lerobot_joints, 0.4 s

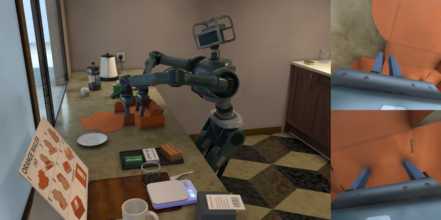R joints 103 22 -112 97 90 -68 65, 486 -59 16, 19 3 -98, 16 -99 0, 90. L joints 105 17 -115 63 -66 77 -129, 579 113 63, 1 -4 -100, 17 -98 4, 17. Torso joints 373. Base. Camera 704 1746 692, -20 -92 -34, -98 21 0
{"right_j1.pos": 102.9, "right_j2.pos": 22.4, "right_j3.pos": -111.5, "right_j4.pos": 97.3, "right_j5.pos": 89.9, "right_j6.pos": -67.6, "right_j7.pos": 65.2, "right_grip.pos": 82, "left_j1.pos": 105.2, "left_j2.pos": 16.9, "left_j3.pos": -115.1, "left_j4.pos": 63.4, "left_j5.pos": -66.2, "left_j6.pos": 77.1, "left_j7.pos": -129.3, "left_grip.pos": 16, "t1.pos": 372.9, "forward.pos": 0.0, "left.pos": 0.0, "turn_left.pos": 0.0}

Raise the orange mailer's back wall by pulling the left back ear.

{"right_j1.pos": 101.1, "right_j2.pos": 21.6, "right_j3.pos": -112.5, "right_j4.pos": 96.3, "right_j5.pos": 89.5, "right_j6.pos": -66.5, "right_j7.pos": 65.1, "right_grip.pos": 82, "left_j1.pos": 103.9, "left_j2.pos": 15.1, "left_j3.pos": -115.9, "left_j4.pos": 60.9, "left_j5.pos": -66.8, "left_j6.pos": 77.9, "left_j7.pos": -129.9, "left_grip.pos": 13, "t1.pos": 371.8, "forward.pos": 0.0, "left.pos": -0.1, "turn_left.pos": 0.0}
